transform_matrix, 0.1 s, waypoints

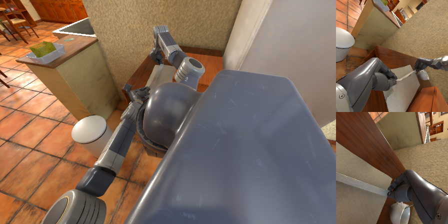R 314 -843 40, -32 -42 -85, 94 -23 -24, 0, tips 14 40 126, 19 54 126, 2 49 126, -12 47 122, -28 48 109. L 297 -549 45, -33 -93 -18, -92 27 28, 0, tips 14 -41 125, 22 -49 125, 4 -52 126, -13 -47 122, -27 -49 110. Camera 53 -79 474, 17 -62 -77, -96 -27 0
right matrix: 0.096 0.942 -0.322 0.314 0.880 -0.232 -0.416 -0.843 -0.466 -0.243 -0.851 0.040; gripper: 0.000; thumb: 0.014 0.040 0.126; index: 0.019 0.054 0.126; middle: 0.002 0.049 0.126; ring: -0.012 0.047 0.122; little: -0.028 0.048 0.109
left matrix: 0.212 -0.920 -0.331 0.297 -0.257 0.274 -0.927 -0.549 0.943 0.281 -0.179 0.045; gripper: 0.000; thumb: 0.014 -0.041 0.125; index: 0.022 -0.049 0.125; middle: 0.004 -0.052 0.126; ring: -0.013 -0.047 0.122; little: -0.027 -0.049 0.110

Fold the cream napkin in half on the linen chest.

right matrix: 0.095 0.942 -0.321 0.317 0.879 -0.231 -0.417 -0.843 -0.467 -0.242 -0.850 0.038; gripper: 0.001; thumb: 0.019 0.073 0.110; index: 0.020 0.036 0.118; middle: 0.005 0.038 0.120; ring: -0.012 0.048 0.122
left matrix: 0.218 -0.921 -0.322 0.298 -0.254 0.265 -0.930 -0.550 0.942 0.285 -0.176 0.044; thumb: 0.019 -0.071 0.110; index: 0.019 -0.033 0.118; middle: 0.005 -0.042 0.121; ring: -0.013 -0.048 0.122; little: -0.028 -0.050 0.110
